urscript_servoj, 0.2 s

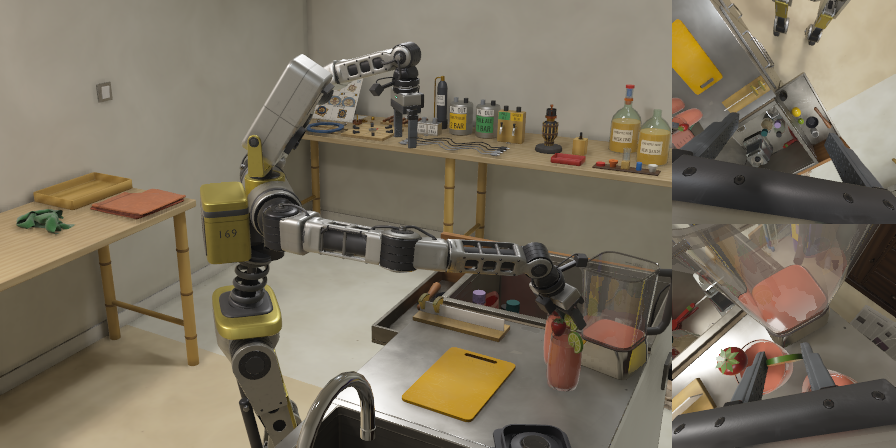R joints 91 46 -101 37 -64 52 -31, 667 -458 130, 56 15 -82, 25 -97 0, 43. L joints 150 -9 -128 47 -19 106 -136, 403 -24 467, 0 0 -100, 0 100 0, 110. Torso joints 474. Base. Camera -178 -1889 956, 19 92 -35, 98 -21 -2
servoj([1.5843, 0.8021, -1.7681, 0.6488, -1.1137, 0.9117, -0.5360]) # right
rq_move(155) # right
servoj([2.6255, -0.1521, -2.2411, 0.8240, -0.3230, 1.8571, -2.3659]) # left
rq_move(0) # left
set_torso([0.474])
set_base([0.000, 0.000, 0.0000])

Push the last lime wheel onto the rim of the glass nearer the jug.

servoj([1.5759, 0.8006, -1.7644, 0.6416, -1.1097, 0.9088, -0.5443]) # right
rq_move(121) # right
servoj([2.6241, -0.1535, -2.2413, 0.8213, -0.3232, 1.8582, -2.3663]) # left
set_base([0.000, 0.000, 0.0001])
